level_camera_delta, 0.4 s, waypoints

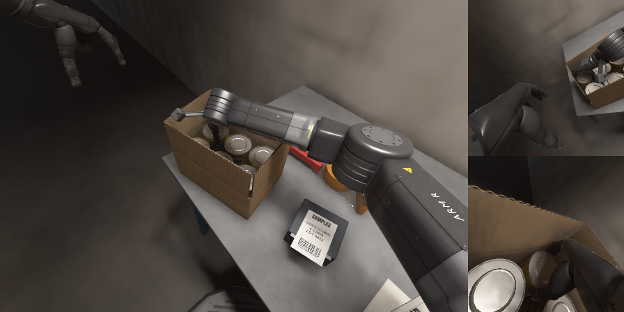R -61 482 504, -1 100 9, -13 -9 99, 79, tips 15 0 125, 24 94 126, 6 94 126, -10 43 56, -22 42 51. L -294 230 436, -1 100 -2, -51 -2 -86, 92, tips 15 7 124, 24 -100 125, 6 -100 126, -10 -40 66, -22 -39 59. Base. Head 5 47. Camera 598, 0 77 64, 100 0 0

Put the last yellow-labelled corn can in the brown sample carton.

R501504500500500500479t501507501i500496501m500497500r500499500l501499501 L500500500500500500499t500500500i500500500m500500500r500500500l500500500 B500500500
